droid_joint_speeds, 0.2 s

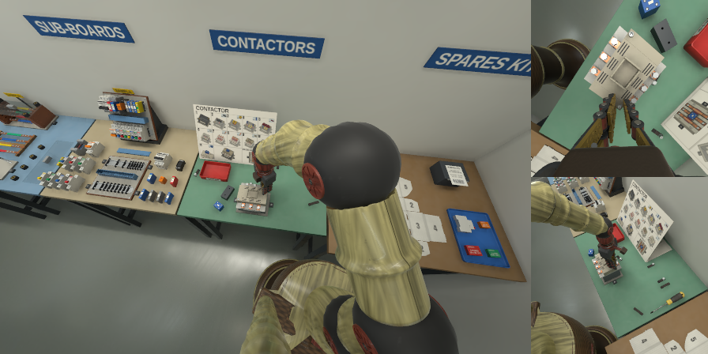R joints -49 11 37 97 0 35 -99, 368 385 133, 0 0 -100, 54 84 0, 15. Torso joints 261. Camera 34 225 933, 43 20 -88, 43 -90 0

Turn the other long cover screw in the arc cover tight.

[0.02, -0.02, 0.01, 0.03, 0.02, -0.02, -2.25, 0.89, 0.000]
